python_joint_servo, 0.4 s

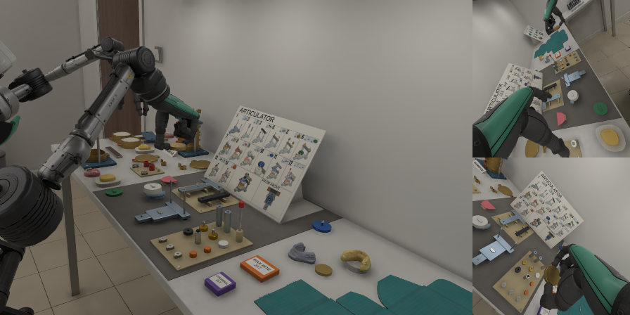R joints 98 48 -48 101 75 -93 17, 569 -184 260, 4 -6 -100, 88 47 1, 22, tips 17 21 107, 17 71 108, 6 45 63, -10 42 56, -22 42 51. L joints 130 74 -87 100 118 -82 -24, 495 279 262, 0 0 -100, -57 82 0, 96, tips 15 12 123, 24 -106 124, 6 -106 126, -10 -40 66, -21 -39 60. Torso joints 154. Base. Camera 425 -996 513, 32 90 -31, 95 -32 6
right.servo_j([1.707, 0.836, -0.846, 1.768, 1.307, -1.625, 0.293])
right.gripper.move(0.022)
right.move_thumb(0.017, 0.021, 0.107)
right.move_index(0.017, 0.071, 0.108)
right.move_middle(0.006, 0.045, 0.063)
right.move_ring(-0.010, 0.042, 0.056)
right.move_little(-0.022, 0.042, 0.051)
left.servo_j([2.261, 1.294, -1.520, 1.748, 2.068, -1.423, -0.416])
left.gripper.move(0.096)
left.move_thumb(0.015, 0.012, 0.123)
left.move_index(0.024, -0.106, 0.124)
left.move_middle(0.006, -0.106, 0.126)
left.move_ring(-0.010, -0.040, 0.066)
left.move_little(-0.021, -0.039, 0.060)
torso.move(0.154)
base.move(0.000, 0.000, 0.000)

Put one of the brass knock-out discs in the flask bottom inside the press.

right.servo_j([1.709, 0.832, -0.849, 1.772, 1.301, -1.626, 0.298])
right.gripper.move(0.007)
right.move_thumb(0.017, 0.026, 0.105)
right.move_index(0.018, 0.066, 0.106)
right.move_ring(-0.011, 0.042, 0.056)
right.move_little(-0.022, 0.042, 0.050)
left.servo_j([2.260, 1.299, -1.520, 1.747, 2.070, -1.423, -0.421])
left.move_index(0.024, -0.106, 0.125)
left.move_middle(0.006, -0.105, 0.126)
left.move_ring(-0.010, -0.040, 0.065)
base.move(-0.018, 0.068, 0.058)
